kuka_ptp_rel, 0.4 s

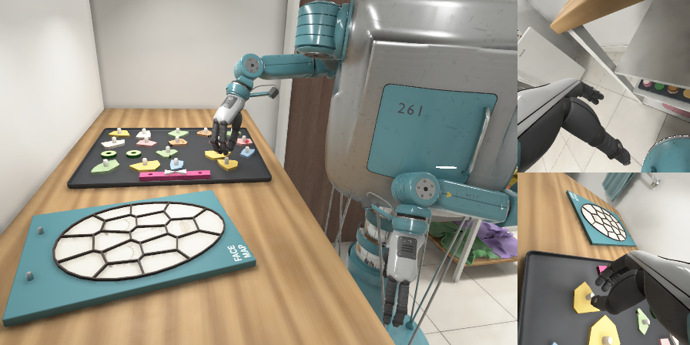R joints -66 -15 72 138 89 -57 -43, 41 -450 857, 1 0 -100, 95 -32 1, 18, tips 15 30 124, 24 63 125, 6 63 126. L joints 13 9 -72 109 -22 -92 70, 269 -21 681, -13 0 -99, -99 0 13, 96, tips 15 12 123, 21 -106 124, 4 -106 125. Torso joints 264. Base. Camera 849 -178 1181, -89 -20 -42, -24 97 6

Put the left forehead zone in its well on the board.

R: PTP_REL {A1 -1.05, A2 1.37, A3 -6.11, A4 -2.77, A5 -1.92, A6 5.23, A7 -2.10}
R: GRIP(10.5)
R: SET_thumb({thumb_x 0.1, thumb_y 5.2, thumb_z 0.0})
R: SET_index({index_x 0.0, index_y -3.1, index_z 0.0})
R: SET_middle({middle_x 0.0, middle_y -5.9, middle_z -1.0})
L: PTP_REL {A1 0.03, A2 0.00, A3 -0.03, A4 0.52, A5 -0.11, A6 -0.45, A7 -0.17}
SET_torso({t1 -2.2})
